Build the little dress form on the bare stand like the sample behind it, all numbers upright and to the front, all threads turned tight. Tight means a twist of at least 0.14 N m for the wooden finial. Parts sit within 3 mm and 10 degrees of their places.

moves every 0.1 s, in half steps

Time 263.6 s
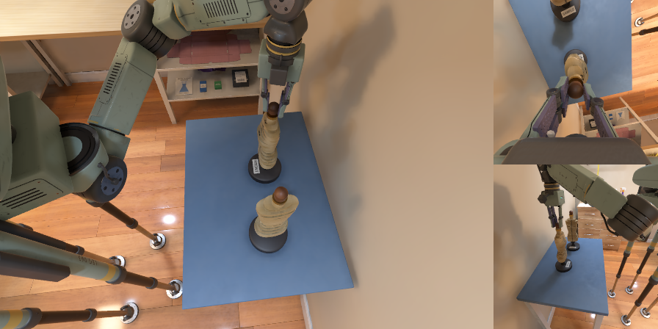C559 R518605353500600500402500518025e445582390

R500502500498620500500e511516503
R500502500498620500500e502502500
R500502500500620500500e504504501
R502502500500620500500e502500500
R502502500500622500500
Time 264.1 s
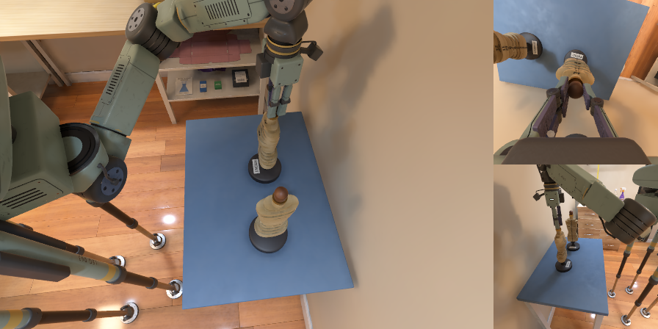C559 R518605354500600500480500598025e446584390

R502502500500620500500e509512502
R502502500500620500500e504506501
R502502500500622500500e500500500
R501502498498622500500e502500500
R501502498498620500500e502500500
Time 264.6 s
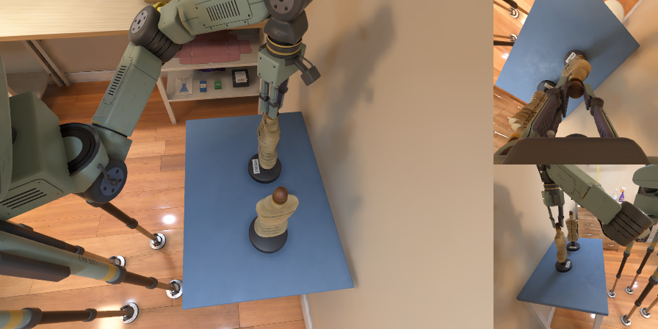C559 R518605354500600500577500563025e447586391

R501502498500618500500e502500500
R500502498500620500500e502500500
R500502498500622500500e500500500
R500502498500622500500e500500500
R500502498499622502500e502500500
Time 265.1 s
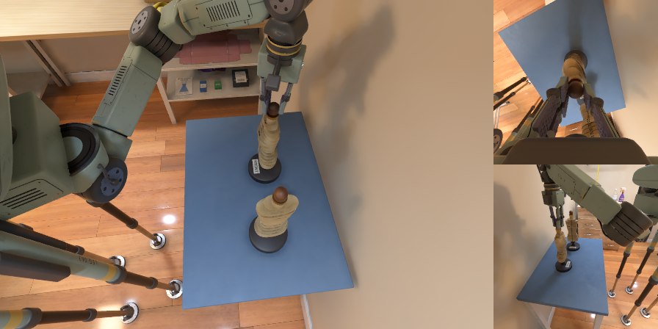C559 R519605354500600500592500462025e447586391

R500502498499620502500e502500500
R500500498500622500500e500500500
R500500498500622500500e498500500
R500500498500606500500e498500500
R500500498498580500500e500500500
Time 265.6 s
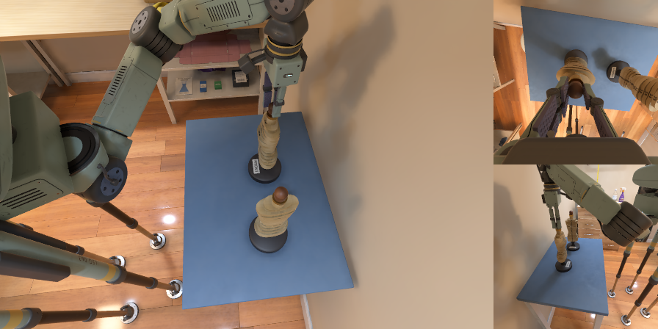C559 R518606353500600500516500401025e448586391

R500500498498552500500
R500500498500524500500
R500500500500506500500
hold
hold
R500500498500500500510
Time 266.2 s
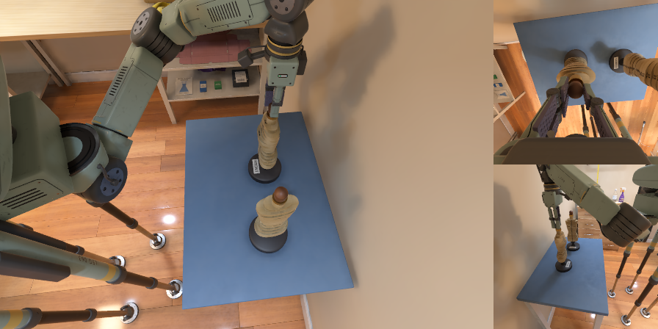C559 R518606353500600500499500400025e448587391

hold
hold
hold
hold
hold
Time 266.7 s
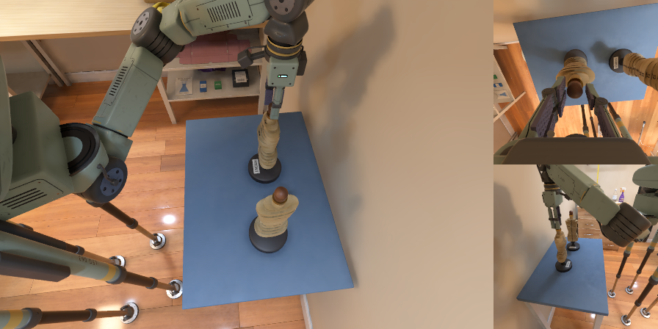C559 R518606353500600500499500400035e448587391

R500500502500488500500
R500500502500466500500e487482497
R500500500500434500500
R498500499500404500500
R500500500500388500500
